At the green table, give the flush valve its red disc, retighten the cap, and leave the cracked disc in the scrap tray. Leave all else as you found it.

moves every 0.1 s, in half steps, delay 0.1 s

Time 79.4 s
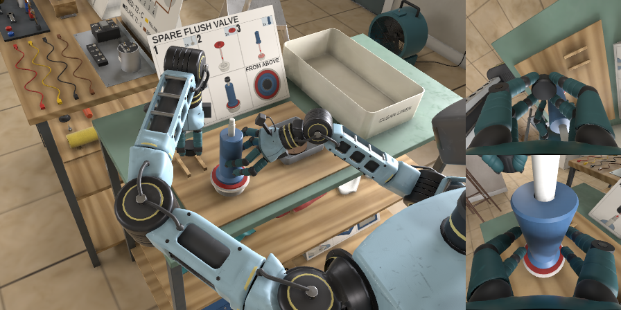C545 R501689435414551504504499600063t519460631i519540631m481538631r481462631e615687406 L475669424500600500490500600014t519516629i519486629m481487629r481515629e466635350

R496504499500500545500 L525448518502452500500e523460524
R498504500500500545500t500501500i500499500m500499500r500501500 L525450518502452500500e525460524
R498504500501500539500 L525454518502452500500e526464522
R500504500501500529500t500503500i500496500m500496500r500504500 L526456519500452500500e531464526
Rt500508499i500488499m500488499r500512499 L527458517500452500500e531468526
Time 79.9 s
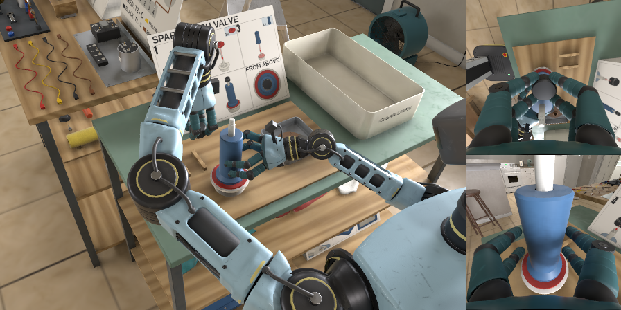C545 R500689435403524503503500600063t519460631i519540631m481539631r481461631e619694399 L480659428500600500457500590014t519516629i519486629m481487629r481515629e471627354

R502500500500500508500t500501500i500499500m500499500r500501500 L529460517500452500500e532468522
Rt500509499i500486498m500486498r500514498 L529464515500452500500
R500498498t500514497i500478495m500478495r500522495 L530466513502452500500
Rt500521495i500469491m500469491r500532491 L530470513501452502500
Rt500527492i500460484m500459483r500542483 L532476512500452500500
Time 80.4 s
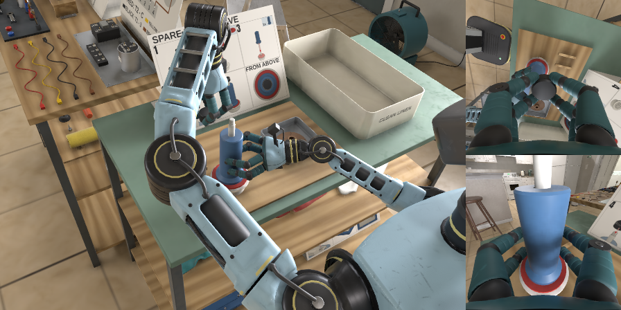C545 R499689435402519503504500600048t519468630i519532630m481532631r481468631e619695398 L486651432500600500426500567014t519516629i519486629m481487629r481515629e478619359

Rt500525493m500460484r500540484 L537482511500452500500
Rt500525492m500460483 L539490509500452500500
Ri500460484r500540483 L539496507500452500500
R502502499m500460483 L540502505500452500500
R502508499 L538506505500454500500e515494508
